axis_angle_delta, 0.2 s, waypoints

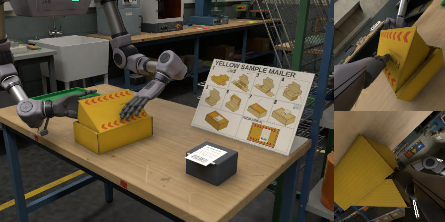R 330 -69 934, 95 25 15, -24 97 -9, 30, tips 56 104 74, 30 143 97, 5 154 102, -20 144 98, -44 122 85. L 424 113 889, 8 -3 -100, 21 98 -1, 29, tips 56 -104 74, 30 -142 97, 5 -153 102, -20 -144 98, -44 -122 86. Base. Camera 1326 -710 1342, -65 68 -33, 72 70 0

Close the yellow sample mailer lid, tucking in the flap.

right position: 0.0 0.0 0.1; rotation: -0.20 -0.94 -0.27 1.9; gripper: 2.8; index: -0.1 -0.3 0.4; middle: 0.0 -0.1 0.1; ring: 0.0 0.1 0.0; little: 0.0 0.0 0.0
left position: -0.6 0.2 -0.4; rotation: 1.00 -0.02 0.00 0.7; gripper: 2.8; thumb: -0.1 0.0 0.0; index: 0.0 0.2 0.2; middle: 0.0 0.0 0.0; ring: 0.0 0.1 0.1; little: 0.0 0.0 0.0
base: 0.0 0.0 0.0
